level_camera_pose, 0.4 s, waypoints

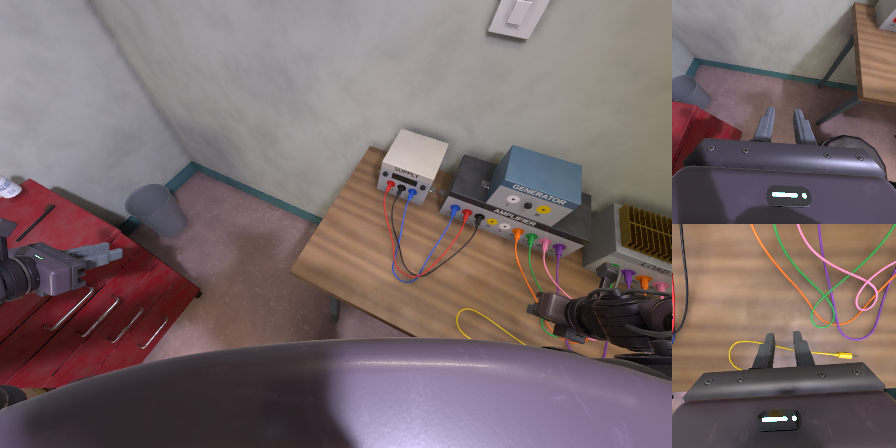R 454 595 137, 13 95 27, 91 0 -42, 26. L -472 490 237, 27 70 66, 93 -1 -38, 27. Base. Camera 1477, 0 85 53, 100 0 0
R614649284513595527591500458026 L382623309527570566593499462027 B500500500

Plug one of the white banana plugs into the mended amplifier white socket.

R654649279510591539597500475026
